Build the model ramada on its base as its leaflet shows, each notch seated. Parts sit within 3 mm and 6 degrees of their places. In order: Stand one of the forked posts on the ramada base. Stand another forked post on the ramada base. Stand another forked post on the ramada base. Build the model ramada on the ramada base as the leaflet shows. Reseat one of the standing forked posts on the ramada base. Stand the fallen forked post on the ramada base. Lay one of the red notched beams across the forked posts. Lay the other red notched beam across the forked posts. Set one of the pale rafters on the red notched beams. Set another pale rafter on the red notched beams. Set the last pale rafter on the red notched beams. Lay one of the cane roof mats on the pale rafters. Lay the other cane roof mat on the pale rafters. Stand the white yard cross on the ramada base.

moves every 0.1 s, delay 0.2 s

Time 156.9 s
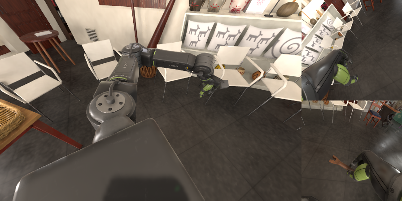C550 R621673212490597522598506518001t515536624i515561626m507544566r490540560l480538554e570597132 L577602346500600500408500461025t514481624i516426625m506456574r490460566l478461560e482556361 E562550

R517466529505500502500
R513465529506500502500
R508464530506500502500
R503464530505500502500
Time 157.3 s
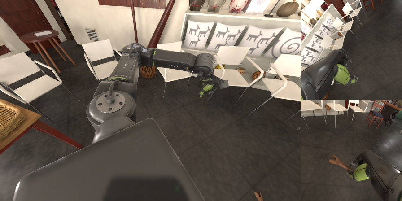C550 R629659225487594530598508518001t515536624i515561626m507544566r490540560l480538554e578597138 L577602346500600500408500461025t514481624i516426625m506456574r490460566l478461560e482556361 E562550

R497463530505500503500e514499516
R492463529505500503500e513499515
R487465528505500502500e510502515
R483466527505500502500
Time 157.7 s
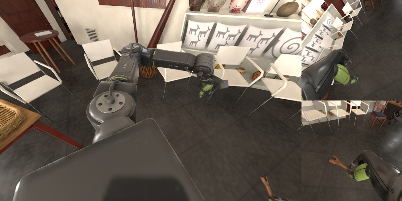C550 R630644239483591537598511518001t515536624i515561626m507544566r490540560l480538554e583597144 L577602346500600500408500461025t514481624i516426625m506456574r490460566l478461560e481556361 E562550

R480466527506500502500 L499498499
R478466526506500503500
R477467525505500503500
R477468526505499502500
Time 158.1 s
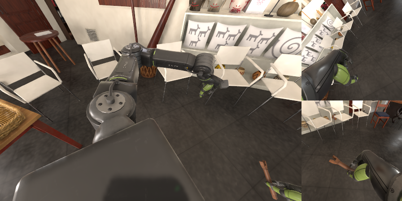C550 R622629251480587545597512519001t515536624i515561626m507544566r490540560l480538554e587599151 L577602346500600500408500461025t514481624i516426625m506456574r490460566l478461560e481556361 E562550

R478468526505499502500
R478467525505500503500
R477467525505500503500
R477467526505500502500
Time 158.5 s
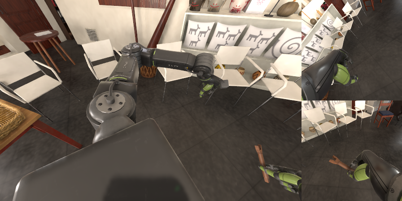C550 R613616262477583550597514520001t515536624i515561626m507544566r490540560l480538554e591601162 L577602346500600500408500461025t514481624i516426625m506456574r490460566l478461560e482556361 E562550

R477468525505500502500e510496534
R478468525505500503500
R481473521504499503500
R485478516504499502500
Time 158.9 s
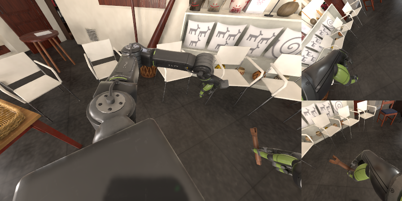C550 R603602274475578557597516521001t515536624i515561626m507544566r490540560l480538554e595600176 L577602346500600500408500461025t514481624i516426625m506456574r490460566l478461560e482556361 E562550

R490485510
R494490505
R497495501501500500500
hold
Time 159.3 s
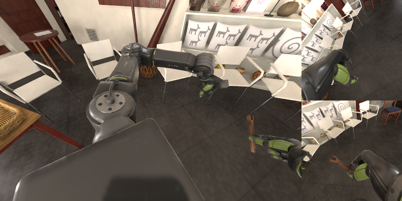C550 R597592282472574561596518522001t515536624i515561626m507544566r490540560l480538554e597598187 L577602345500600500408500461025t514481624i516426625m506456574r490460566l478461560e482556360 E562550

R499499499
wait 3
R500499498
R500499497
hold
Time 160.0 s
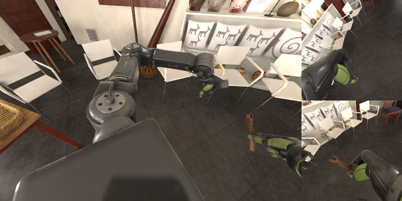C550 R596592283472574561596518522001t515536624i515561626m507544566r490540560l480538554e597598188 L577602345500600500408500461025t514481624i516426625m506456574r490460566l478461560e482556360 E562550

hold
hold
E493500
E472499
E442498
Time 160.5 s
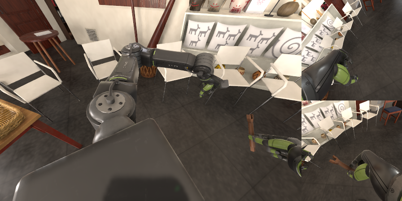C550 R596592282472574561596518522001t515536624i515561626m507544566r490540560l480538554e597598188 L577602345500600500408500461025t514481624i516426626m506456574r490460566l478461560e482556361 E562550

E409497
E381496
E362496
E353495
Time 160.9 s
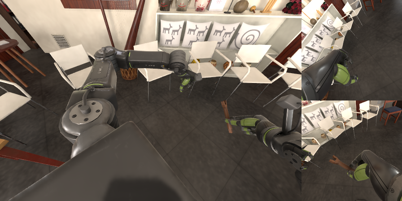C550 R584592301460574554589518541001t515536624i515561626m507544566r490540560l480538554e604598208 L552602358500600500418500443025t514481624i516426625m506456574r490460566l478461560e455556353 E550550

E356495
E370496
E394497
E427498
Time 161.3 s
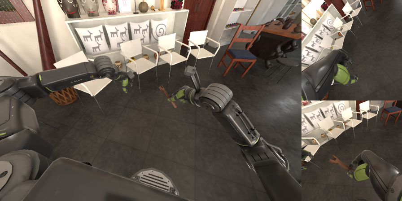C548 R521592336435574516542518589001t515536624i515561626m507544566r490540560l480538554e595599278 L459602360500600500473500404025t514481624i516426626m506456574r490460566l478461560e388556295 E511548

hold
hold
hold
hold
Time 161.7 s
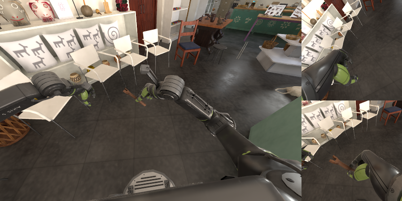C548 R487592336433574495513518598001t515536624i515561626m507544566r490540560l480538554e576599304 L421602340500600500505500400025t514481624i516426625m506456574r490460566l478461560e374556256 E493548

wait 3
B498499498
B492497491
B483493481
B474490470
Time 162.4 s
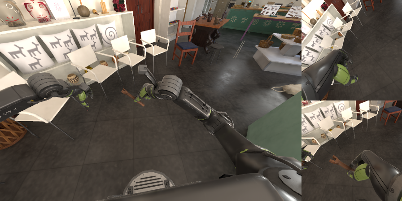C548 R486592336433574494512518598001t515536624i515561626m507544566r490540560l480538554e575599305 L420603340500600500506500400025t514481624i516426625m506456574r490460566l478461560e374556255 E492548

B465486460
B456484451
B450482444
B444480438
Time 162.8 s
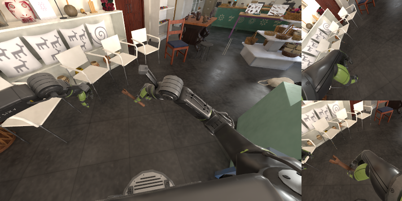C548 R487592335433574494512518598001t515536624i515561626m507544566r490540560l480538554e577599303 L421603339500600500505500400025t514481624i516426626m506456574r490460566l478461560e375556253 E492548

B440479433
B438479430
B438478430
B438478430
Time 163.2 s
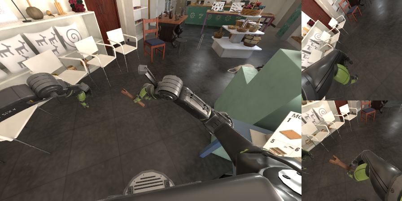C548 R486592336433574494512518598001t515536624i515561626m507544566r490540560l480538554e575599304 L420602339500600499506499400025t514481624i516426625m506456574r490460566l478461560e374556254 E492548

B439479432
B443480436
B448482442
B454484448
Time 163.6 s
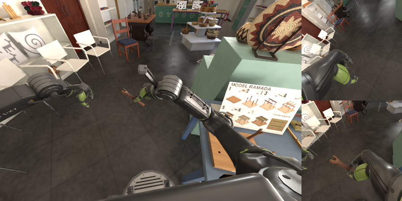C548 R486592336433574494512518598001t515536624i515561626m507544566r490540560l480538554e574599305 L420602340500600500506500400025t514481624i516426625m506456574r490460566l478461560e373556255 E492548

B462486457
B470488466
B479492476
B489496487
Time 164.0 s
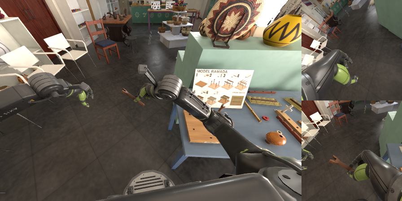C548 R486592337433574495512518598001t515536624i515561626m507544566r490540560l480538554e576599303 L420602340500600500506500400025t514481624i516426625m506456574r490460566l478461560e374557256 E492548

B497497496
B500493499
B500486499
B498478497
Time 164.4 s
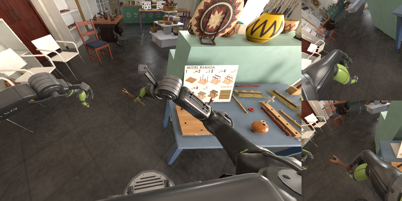C548 R486592337433574495512518598001t515536624i515561626m507544566r490540560l480538554e574599306 L420602340500600500506500400025t514481624i516426625m506456574r490460566l478461560e373557256 E492548

B497469495
B496462494
B496456493
B495451492
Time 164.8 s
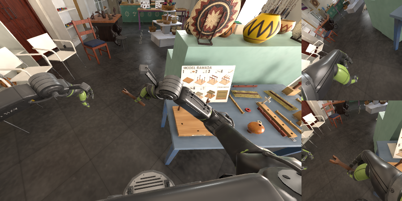C548 R487592336433574495512518598001t515536624i515561626m507544566r490540560l480538554e577599304 L422603340500600500505500400025t514481624i516426625m506456574r490460566l478461560e375556255 E492548

B495446491
B494442491
B494438490
B494434489
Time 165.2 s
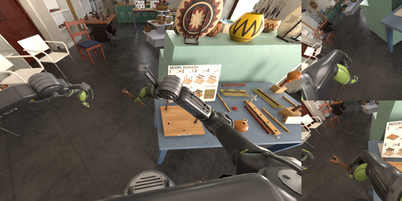C548 R486592336433574495512518598001t515536624i515561626m507544566r490540560l480538554e576599305 L421603340500600500506500400025t514481624i516426625m506456574r490460566l478461560e374556255 E492548

B494433489
B493433489
B493433489
B494435490
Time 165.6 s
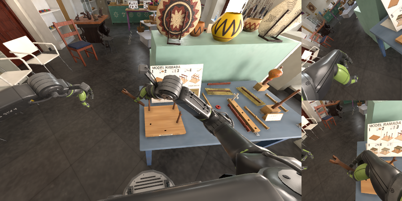C548 R486592336433574495512518598001t515536624i515561626m507544566r490540560l480538554e580599305 L421602340500600500506500400025t514481624i516426625m506456574r490460566l478461560e378556256 E492548

B494437490
B494439490
B494443491
B495448492
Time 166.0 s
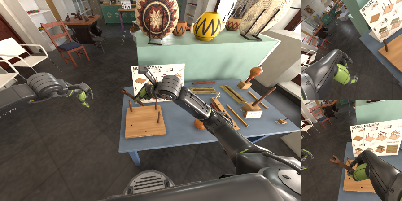C548 R486592336433574495512518598001t515536624i515561626m507544566r490540560l480538554e575599305 L420602340500600500506500400025t514481624i516426625m506456574r490460566l478461560e373556255 E492548

B496454492
B496461493
B497468495
R498499498 B498475496
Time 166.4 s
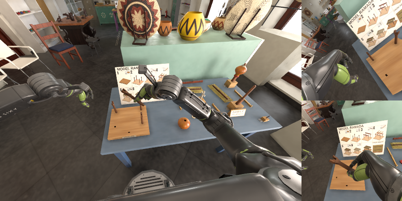C548 R486592336433574495512518598001t515536624i515561626m507544566r490540560l480538554e574599305 L420602340500600500506500400025t514481624i516426625m506456574r490460566l478461560e373557255 E492548

B499482497
B499490499
hold
hold
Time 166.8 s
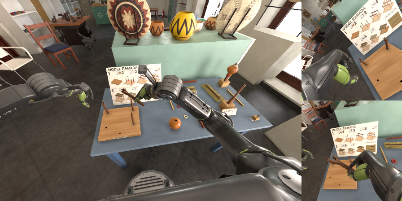C548 R486592336433574495512518598001t515536624i515561626m507544566r490540560l480538554e574599305 L420602340500600500506500400025t514481624i516426625m506456574r490460566l478461560e373557255 E492548

hold
hold
hold
hold
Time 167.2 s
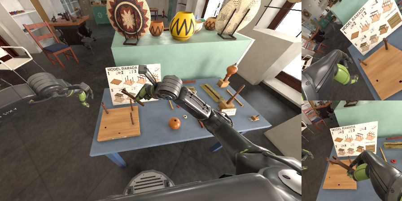C548 R486592336433574495512518598001t515536624i515561626m507544566r490540560l480538554e575599305 L420603340500600500506500400025t514481624i516426625m506456574r490460566l478461560e374557255 E492548

L501488499499500496500t501498500i500503499
L500476499498500492500t501493500i500508499m500500499r500500499l501500499
L500465499498500488500t501497500i500503500m499500500r500499500l501500500
L502459500497500485500t501492499i501508499m500500498r500499498l500500498
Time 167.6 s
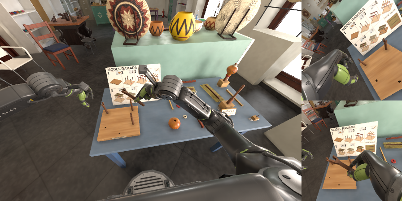C548 R486592336433574495512518598001t515536624i515561626m507544566r490540560l480538554e575599305 L420601340502600499506499400024t515481624i516426625m506456574r490460566l478461560e373556254 E492548

L505456500496500484500t500503501i500496501m500500501r500500501l500500501
L510457500495500484500
L517459501496500484500t499505501i499494501
L523464501496500485500i499498500
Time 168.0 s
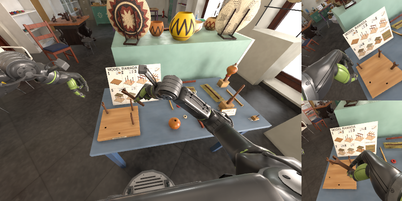C548 R486592336433574495512518598001t515536624i515561626m507544566r490540560l480538554e575599305 L422584340523597495505493400015t516474624i516433625m506456573r490459565l479461559e373552254 E492548

L530473501495500485500
L537481502495500484500
L541491503496500484500e508501516
L543499503496500484500e507503514
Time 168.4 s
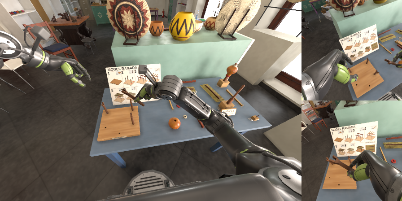C548 R486592336433574495512518598001t515536624i515561626m507544566r490540560l480538554e575599305 L432569341546588488503485401022t515479625i515427626m506456574r490460566l479461560e376550259 E492548

L543504502495500484500
L540508502495500485500
L531514502496500488500
L521515501498499491500
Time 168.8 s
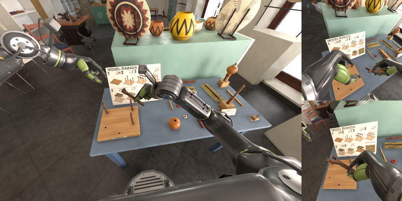C548 R486592336433574495512518598001t515536624i515561626m507544566r490540560l480538554e575599305 L451567342565574482498478402022t515479625i515427626m506456574r490460566l479461560e379551266 E492548

L512512499
L505507499500500499500
L501502499
hold
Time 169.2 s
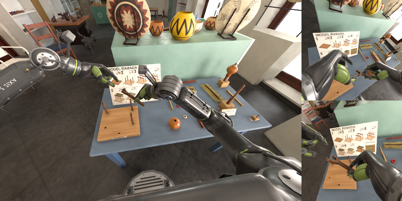C548 R486592336433574495512518598001t515536624i515561626m507544566r490540560l480538554e575599305 L461573342575563480496474403022t515479625i515427626m506456574r490460566l479461560e380557268 E492548

hold
hold
L501499499
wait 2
L504504494500499500500
L507509490500498500500
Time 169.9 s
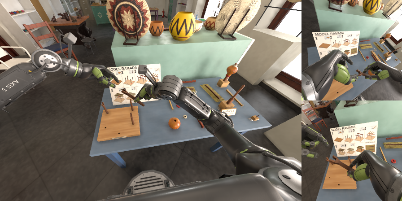C548 R486592336433574495512518598001t515536624i515561626m507544566r490540560l480538554e575599305 L461574343575563480495474403022t515479625i515427626m506456574r490460566l479461560e380557268 E492548

L512512490
L515512493
L514509496
L511507497
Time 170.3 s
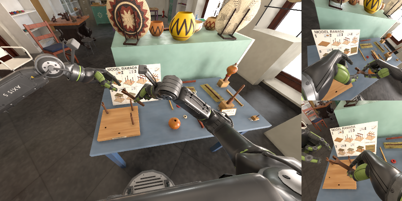C548 R486592336433574495512518598001t515536624i515561626m507544566r490540560l480538554e575599305 L463577340575563481497474403022t515479625i515427626m506456574r490460566l479461560e379558267 E492548

L507505497
L505502498
hold
hold
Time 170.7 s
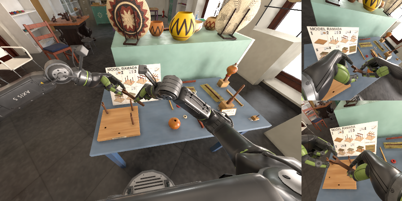C548 R486592336433574495512518598001t515536624i515561626m507544566r490540560l480538554e575599305 L468581339575563481497474403022t515479625i515427626m506456574r490460566l479461560e380560268 E492548

L501499499
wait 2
Lt500494500i500506500
hold
Lt500494500i500506500
Lt500495500i500506500
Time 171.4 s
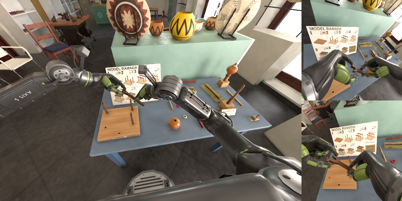C548 R486592336433574495512518598001t515536624i515561626m507544566r490540560l480538554e575599305 L469581339575563481497474403019t515477625i515430626m506456574r490460566l479461560e380560268 E492548

Lt500495500i500506500
Lt500495500i500506500
Lt500496499i500505499l500500499
Lt501490497i502511497m500500498r500500498l500500498
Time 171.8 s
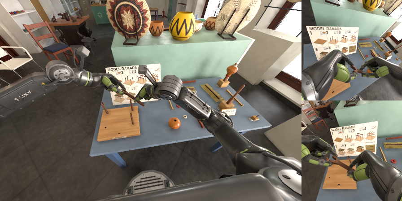C548 R486592336433574495512518598001t515536624i515561626m507544566r490540560l480538554e575599305 L469581339575563481497474403011t515472625i515435626m506456574r490460566l479461560e380560268 E492548

Lt502484495i503517494m500500497r500500497l501500497
Lt502482494i503518493m500500497r500500497
Lt502481494i503519493m500500497r500500497l501499497
Li503518494m500500497r500500497
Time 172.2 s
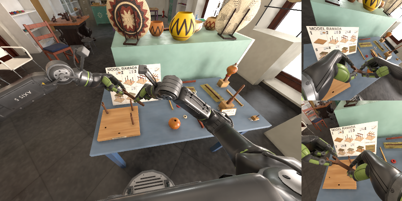C548 R486592336433574495512518598001t515536624i515561626m507544566r490540560l480538554e575599305 L469581339575563481497474403009t515471625i516437626m506456572r490460564l479461558e380560268 E492548

Lt501481494m500500497r500500497l500500498
Lm500500497r500500497l500500498
hold
Lm500500498l501502500
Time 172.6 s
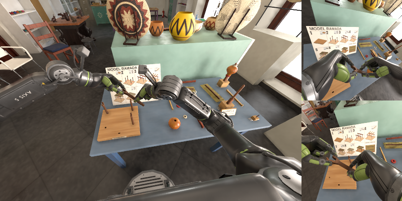C548 R486592336433574495512518598001t515536624i515561626m507544566r490540560l480538554e575599305 L469581339575563481497474403009t515470624i516437626m506456569r490460561l479460555e380560268 E492548

hold
Lr500499499
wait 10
Rt501507498i501493498l499500500
Rt499500500i500499500l500500501
Rt500498500i500502500l501500500
Rt500496500i499504500l501500500
Rt500490499i499510499m500500502r500500502l500500501
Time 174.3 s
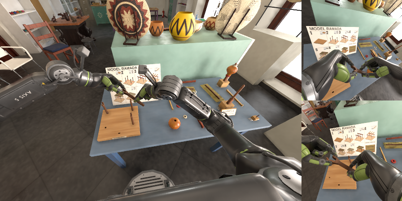C548 R486592336433574495512518598002t515535625i515561626m507544566r490540560l479538554e575599305 L469581339575563481497474403009t515470624i516437626m506456566r491459559l479462554e380560268 E492548

Rt500489500m500500505l500500502
Rt500492500i500506499
Ri500501500m500500505r500500502l500500502
Rm500500502r500500502
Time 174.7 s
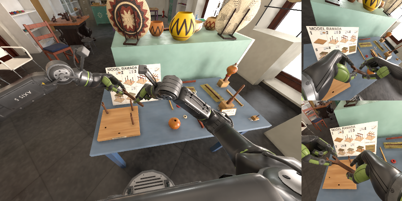C548 R486592336433574495512518598015t515527624i515569626m507543568r490540561l479538555e575599305 L469581339575563481497474403009t514470624i516437626m506456566r491459559l479462554e380560268 E492548

Ri500499500m499500502r500500502l500500502
R503497499m499500502r500500502
R506493499
R514484500r500500502l500501501
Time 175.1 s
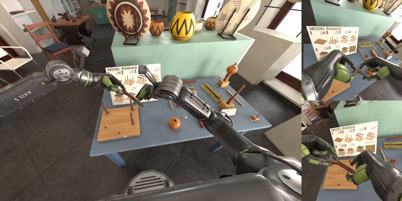C548 R486592336433574495512518598019t515523624i515571626m506543573r490540564l479538558e575599305 L469581339575563481497474403009t514470624i516437626m506456566r491459559l479462554e380560268 E492548

R523474501
R526472501r500501501l500501501
R521478500
R513486500
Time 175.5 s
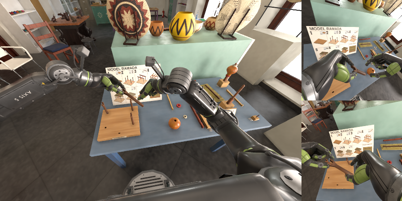C548 R493584337433574495512518598019t515523624i515571625m506543574r490540566l478539559e578596306 L469581339575563481497474403009t514470624i516437626m506456566r491459559l479462554e380560268 E492548

R506493499
hold
R500499499
hold
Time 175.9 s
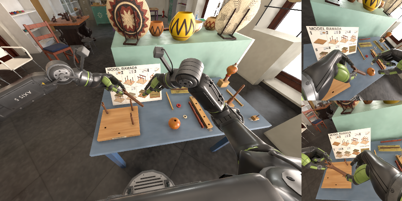C548 R498579337433574495512518598019t515523624i515571625m506543574r490540566l478539560e581592307 L468581339575563481497474403009t514470624i516437626m506456566r491459559l479462554e380560268 E492548

hold
hold
L491490501502499504500
L479482503504498508500
L466479503504498513500
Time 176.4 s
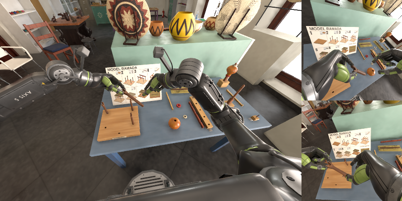C548 R498579337433574495512518598019t515523624i515571625m506543574r490540566l478539560e581592307 L468581339575564481497474403009t514470624i516437626m506456566r491459559l479462554e380560268 E492548

L457481502504498517500
L452493500505497518500
L454509496505497518500e491493481
L462526491505498518500e490499479
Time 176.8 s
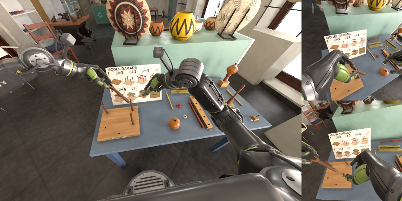C548 R498579337433574495512518598019t515523624i515571625m506543574r490540566l478539560e581592307 L451574341560579488505482402009t514470624i516437626m506456566r491459559l479462554e378554265 E492548

L469537488504498519500e491504480
L476544487504497519500
L480546487504497518500
L483548487503498518500
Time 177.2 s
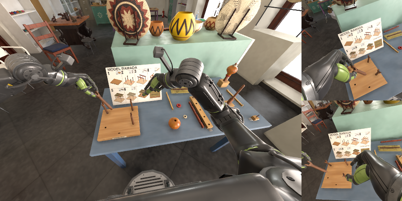C548 R498579337433574495512518598019t515523624i515571625m506543574r490540566l478539560e582592307 L434587337536593496513491401009t514470624i516437626m506456566r491459559l479462554e374553255 E492548

L485547489502497518500
L489540492502497515500
L494530495502499511500
L498519497501500506500
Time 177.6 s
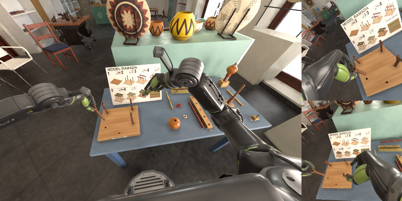C548 R498579337433574495512518598019t515523624i515571625m506543574r490540566l478539560e581592307 L425609333511599501518499402009t514470624i516437626m506456566r491459559l479462554e372557251 E492548

L500509498
L501503498
L501500499
hold
